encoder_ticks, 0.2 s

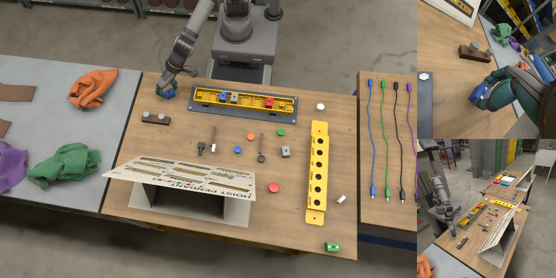R joints -10 12 -36 114 -20 24 42, 464 -213 30, 0 0 -100, 65 -76 0, 30, tips 13 17 104, 20 60 105, 5 61 105. Torso joints 388. Base. Camera 1036 112 1035, -37 -13 -92, -17 98 -7
1933,2183,1635,3342,1816,2324,2530,30,13,17,104,20,60,105,5,61,105,388,0,0,2048

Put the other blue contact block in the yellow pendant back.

1930,2168,1635,3338,1813,2341,2525,16,15,41,97,19,48,102,5,49,101,388,0,0,2048
